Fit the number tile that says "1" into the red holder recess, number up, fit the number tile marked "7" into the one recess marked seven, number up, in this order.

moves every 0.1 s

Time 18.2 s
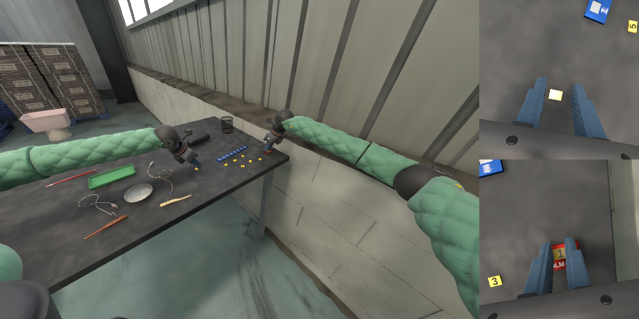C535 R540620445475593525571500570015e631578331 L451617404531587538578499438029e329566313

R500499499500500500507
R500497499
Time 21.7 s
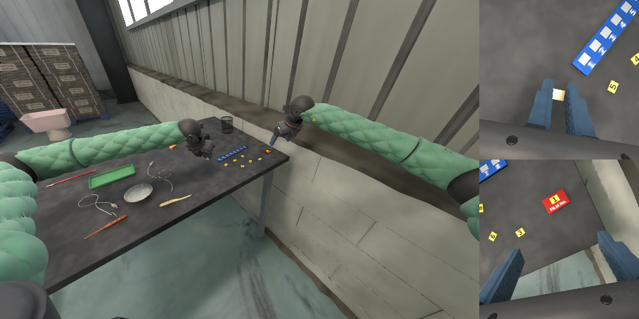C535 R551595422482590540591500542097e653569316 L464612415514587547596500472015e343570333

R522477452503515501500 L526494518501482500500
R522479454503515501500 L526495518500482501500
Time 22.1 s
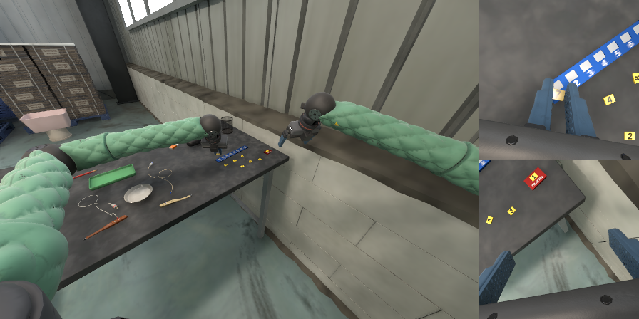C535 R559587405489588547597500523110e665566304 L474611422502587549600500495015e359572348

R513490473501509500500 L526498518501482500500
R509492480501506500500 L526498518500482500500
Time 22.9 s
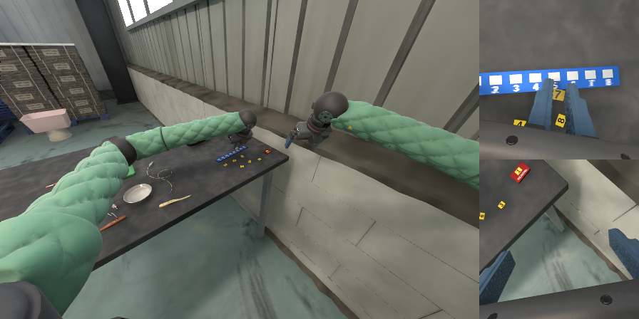C535 R564584394495587550599500511110e668565298 L496612439476587542588501548015e395576369

L522505514501485500500
L519504511501486500500
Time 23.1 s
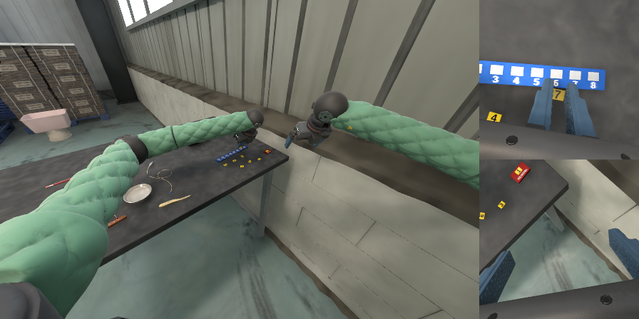C535 R564584394495587550599500511110e668565298 L502613443470587539579500561015e403576372

L514504508500490500500
L509503505500493500500
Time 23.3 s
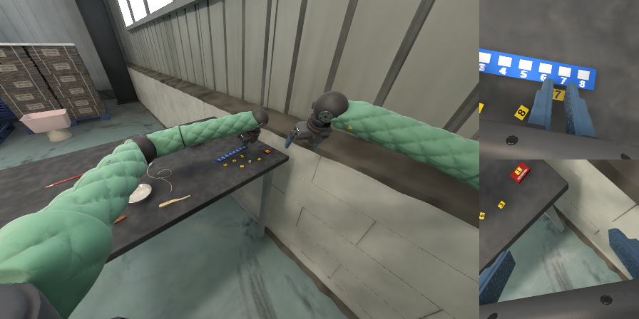C535 R564584394495587550599500511110e668565298 L505615445466587536574501567015e408577373

L503502502
L501500500
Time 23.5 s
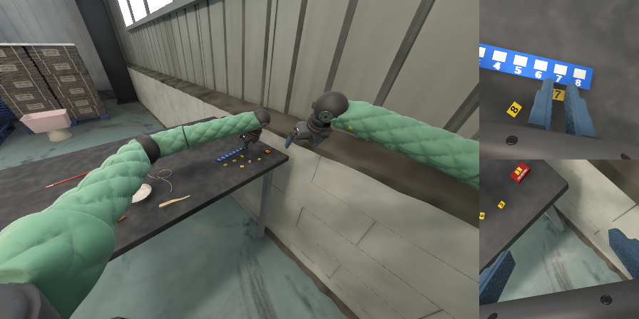C535 R564584394494587550599500511110e668565298 L506615446465587535572501570015e410578374

hold
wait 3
L498498499
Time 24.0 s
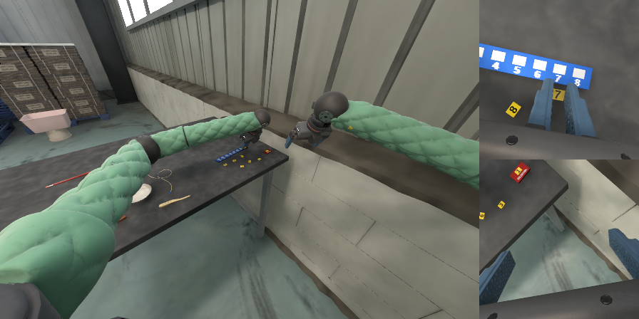C535 R564584394495587550599500511110e668565298 L506615446465587535572500569015e411578374

R498499499e496499504 L497498500
L497499500
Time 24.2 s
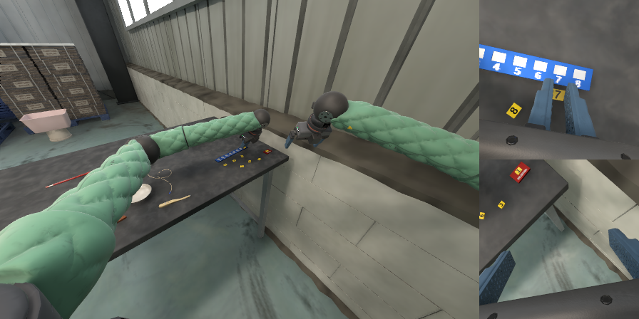C535 R564584394495587550599500511110e668565298 L506616446465587535572501569015e410578374

R498498499
hold
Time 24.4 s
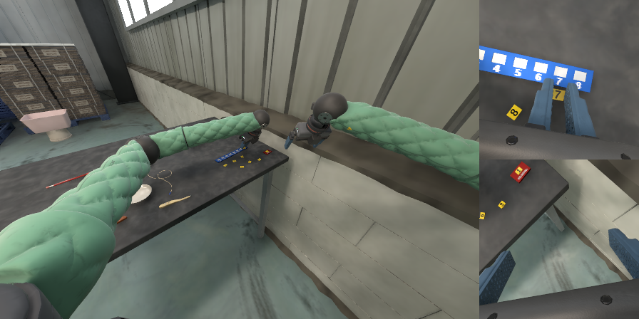C535 R564585394495587550599500511110e668565298 L506616446465587535572501569015e410578374

hold
L496499503499500498500
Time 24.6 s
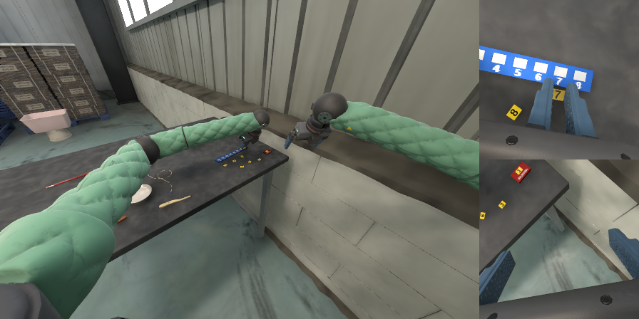C535 R563585394495587550599500511110e668565299 L506616446465587535572501569015e410578374

L492501507497500496500
L489503510495500495500
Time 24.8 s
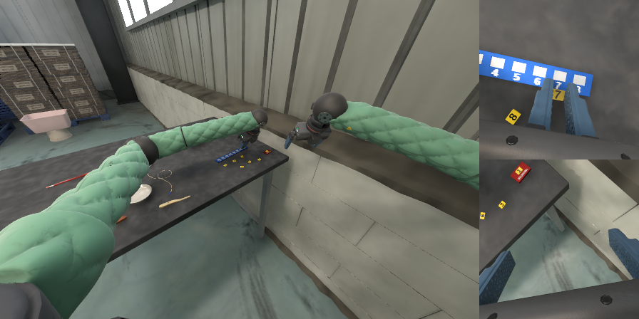C535 R563585394494587550599500511110e668565299 L504617448468589533572500569015e408579373

L489504510495500495500
L492504507496500496500
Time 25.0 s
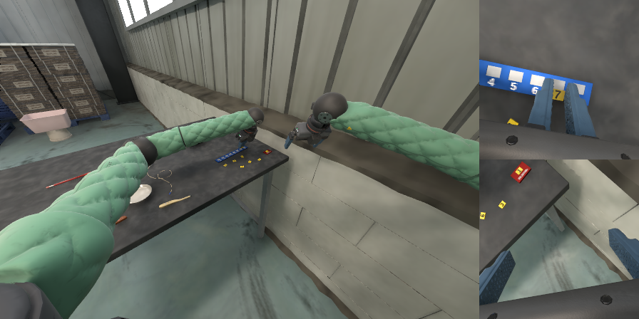C535 R563585394495587550599500511110e668565298 L502618450471591530572500569015e407579373

L495505503498500497500
L498503501
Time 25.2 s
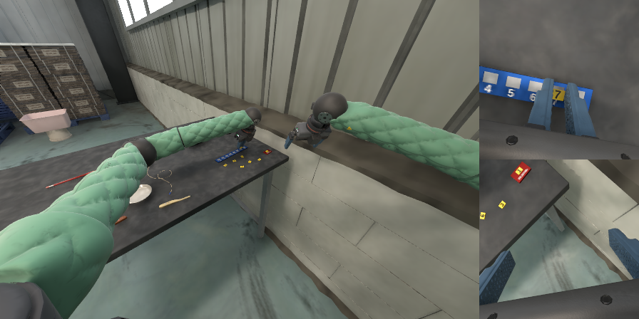C535 R563585394495587550599500511110e668565298 L501619451473592528572500569015e407580372

L499501500
hold
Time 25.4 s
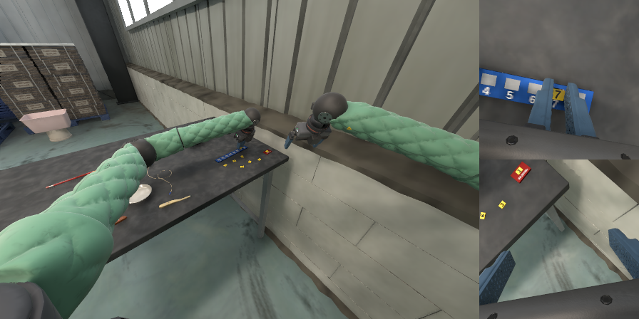C535 R563585394495587550599500511110e668565298 L501620452473592528572500569015e406581372

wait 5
L500498498
hold
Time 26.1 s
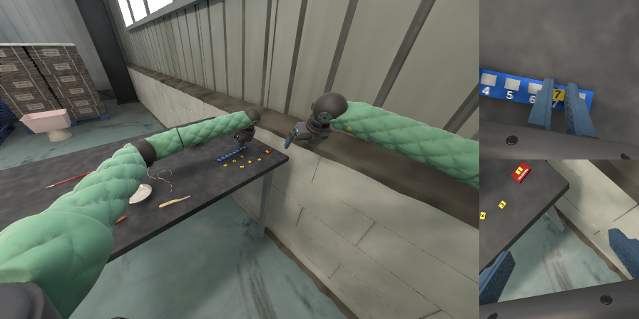C535 R563585394495587550599500511110e668565298 L501620451473592528572500569015e406581372

L500498499
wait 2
L499499499
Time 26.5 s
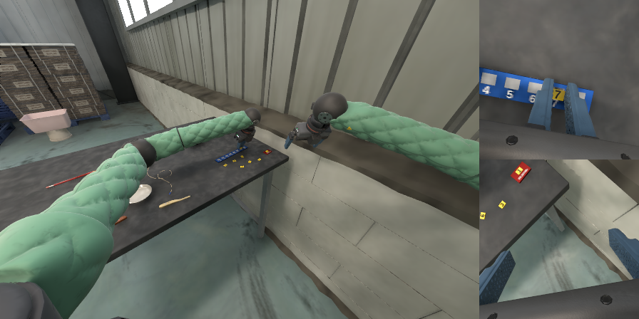C535 R563585394495587550599500511110e668565298 L501620451473592528572500569015e406581372

L499500500
L499501500
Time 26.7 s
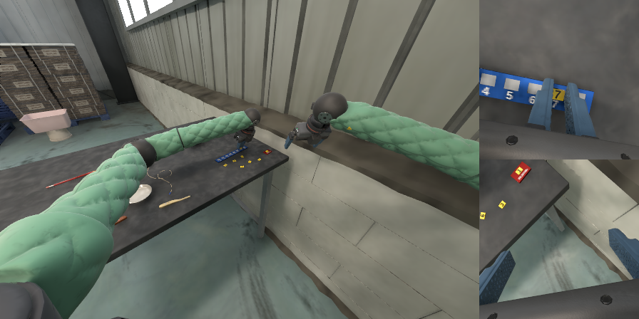C535 R563585394495587550599500511110e668565298 L501620452473592528572500569015e406581372

hold
hold
L499499500
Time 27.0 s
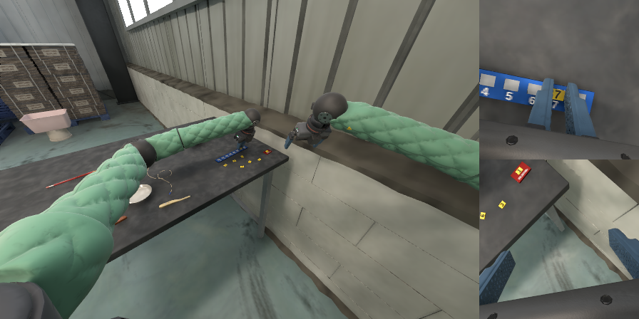C535 R563585394495587550599500511110e668565298 L501621452473592528572500569015e406581372

hold
hold
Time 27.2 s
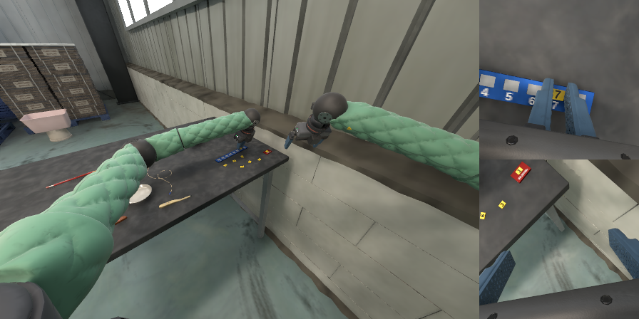C535 R563585394495587550599500511110e668565299 L500621452473592528572500569015e406581372

hold
L500499499500500500510
L500499499500500500503
L500498499500500500507
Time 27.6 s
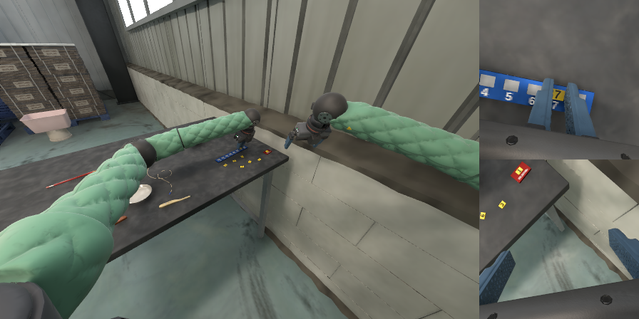C535 R563585394495587550599500511110e668565299 L501621452473592528572500569016e406581372

L499497499
L499494499500500500518
